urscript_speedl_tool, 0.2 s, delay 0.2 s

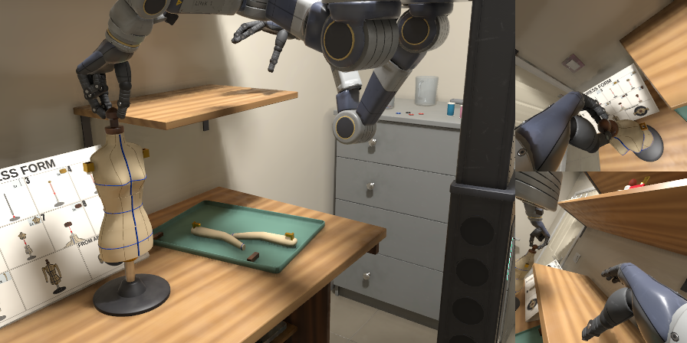R -10 96 1344, -61 74 -27, -74 -66 -12, 96, tips 15 -12 123, 21 106 124, 4 106 125, -13 107 122, -28 104 102. L -278 165 935, 1 100 -1, 89 -1 -45, 20, tips 16 -28 124, 24 -63 126, 7 -63 125, -10 -43 56, -22 -42 51. Base. Camera 560, -1 30 95, 100 3 0

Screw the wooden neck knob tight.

speedl(in_tool([0.001, 0.001, 0.002, 0.00, 0.00, 0.00]), a=5) # right
rq_move(0) # right
set_thumb([0.000, 0.000, 0.000]) # right
set_index([0.000, 0.000, 0.000]) # right
set_middle([0.000, 0.000, 0.000]) # right
set_ring([0.000, 0.000, 0.000]) # right
set_little([0.000, 0.000, 0.000]) # right
speedl(in_tool([-0.005, 0.003, 0.002, -0.01, -0.03, 0.22]), a=5) # left
rq_move(240) # left
set_thumb([0.002, 0.020, 0.004]) # left
set_index([0.003, -0.012, 0.002]) # left
set_middle([0.001, -0.013, 0.003]) # left
set_ring([0.000, 0.000, 0.000]) # left
set_little([0.000, 0.000, 0.000]) # left
set_base([0.000, 0.000, 0.00])
